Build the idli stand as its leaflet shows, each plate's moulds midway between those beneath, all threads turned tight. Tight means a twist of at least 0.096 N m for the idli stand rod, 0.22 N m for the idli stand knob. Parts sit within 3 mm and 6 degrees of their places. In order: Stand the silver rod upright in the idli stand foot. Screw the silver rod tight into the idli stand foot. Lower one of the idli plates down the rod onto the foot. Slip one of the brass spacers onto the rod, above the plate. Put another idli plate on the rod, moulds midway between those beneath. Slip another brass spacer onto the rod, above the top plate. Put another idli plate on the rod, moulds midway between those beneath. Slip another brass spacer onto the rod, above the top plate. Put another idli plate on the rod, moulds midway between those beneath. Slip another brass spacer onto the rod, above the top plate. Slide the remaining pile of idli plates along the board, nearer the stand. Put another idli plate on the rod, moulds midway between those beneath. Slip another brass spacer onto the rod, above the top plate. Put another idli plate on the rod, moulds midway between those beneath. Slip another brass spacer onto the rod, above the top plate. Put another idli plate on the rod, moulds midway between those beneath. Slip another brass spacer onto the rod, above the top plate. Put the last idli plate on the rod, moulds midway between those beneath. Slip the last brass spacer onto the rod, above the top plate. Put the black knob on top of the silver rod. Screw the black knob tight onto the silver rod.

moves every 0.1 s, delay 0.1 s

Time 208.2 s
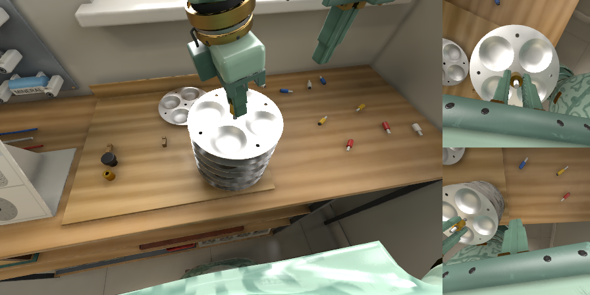C557 R539543318500600500594500533000e605509296 L507558306520598507533500406020e427495284

L500508500500500500514
L499503499
hold
hold
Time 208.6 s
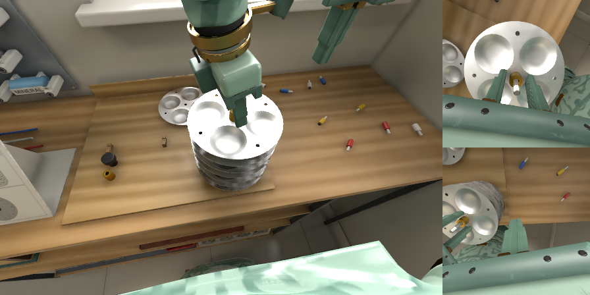C557 R539543318500600500594500533000e605509296 L507562306519598507533500406034e427497285

L500499500
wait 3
R499499505 L498498499
R498500511 L495495498500500500505
R495502517 L489493496
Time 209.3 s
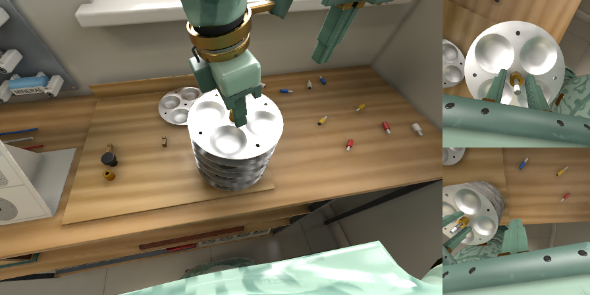C557 R539543319500600500594500533000e605509296 L507561306519598507533500406034e426497285

R491504522500501500500 L481492494500500500510
R486509525500503500500 L472492497
R482516525500505500500 L465493501500501501510
R477523522501507500500 L462496509499502502500
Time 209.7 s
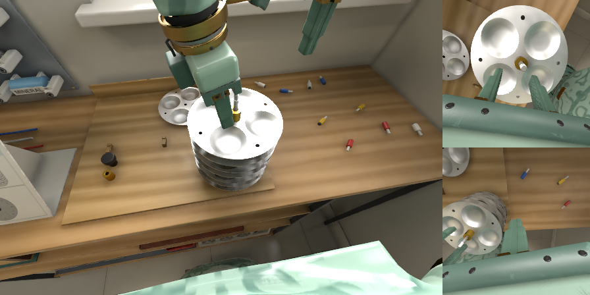C557 R535545329500600499595500531000e599510300 L498558305520598507533500406047e418496282

R473529518501509500500 L461499517499503503513
R471532516500510500500 L460502524499503504500
R471532515500510500500 L462505529499503504515
R471532515501511500500 L464507532499503504500
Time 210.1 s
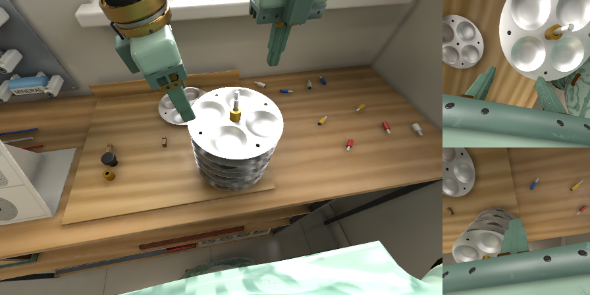C557 R524557338500600499598500519000e589516308 L481558312516598505530500404070e407500279

R471532515501511501500 L464510533499504504514
R470533515501510501500 L465512534499504504500
R470533515501510500500 L468515534499503504508
R471532515500510500500 L473520533500502503500
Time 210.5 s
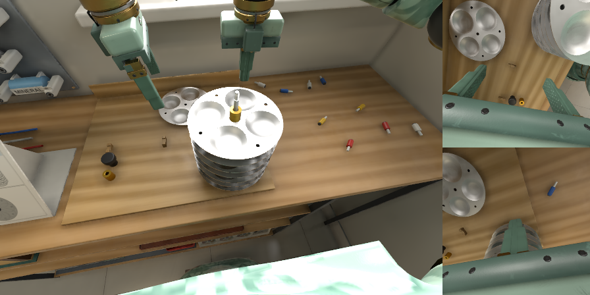C557 R512572344500600499600500504000e577524313 L466562327512599503524500403099e402507280

R473532514501510501500 L478525531500502503500e504516508
R476532514501508501500 L483531530
R481530513501506501500 L487535529501502502500
R488527511501504500500 L490538528
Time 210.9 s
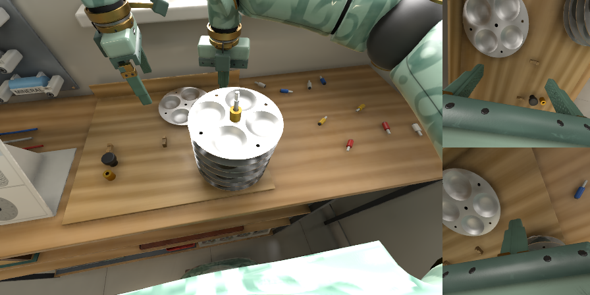C557 R500586351500600499599500490000e564533316 L455573341508600501521499402107e404515285

R493522509501503500500 L492539527501501501500
R497515506 L495535524501501502500
R499509504 L496529520
R500504502 L497521514
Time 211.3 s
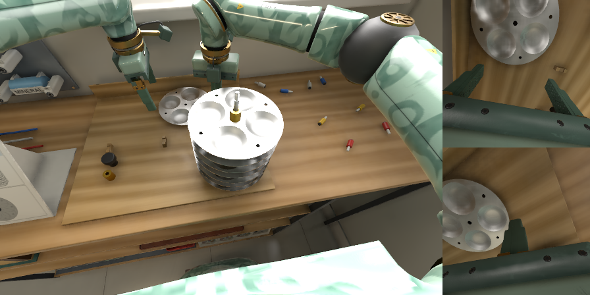C557 R496596355500600500599500485000e558538316 L451590352506600500519499402107e410528290

L498514509
L500506505
hold
L500500500500501500500
